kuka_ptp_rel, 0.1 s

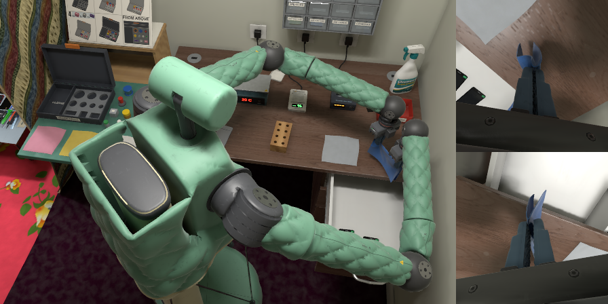R joints 50 42 -52 97 61 -100 -34, 805 -281 276, 0 0 -100, -97 24 0, 7. L joints 79 8 -95 75 81 -81 -36, 835 -157 276, 0 1 -100, 97 -24 0, 2. Torso joints 698. Base. Camera -247 -638 1673, 33 49 -81, 79 -62 -5

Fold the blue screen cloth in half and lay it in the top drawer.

R: PTP_REL {A1 -0.14, A2 0.73, A3 -0.14, A4 0.66, A5 0.29, A6 0.34, A7 -2.24}
R: GRIP(5.7)
L: PTP_REL {A1 -0.29, A2 0.35, A3 0.25, A4 1.57, A5 -0.49, A6 0.11, A7 3.77}
L: GRIP(0.0)
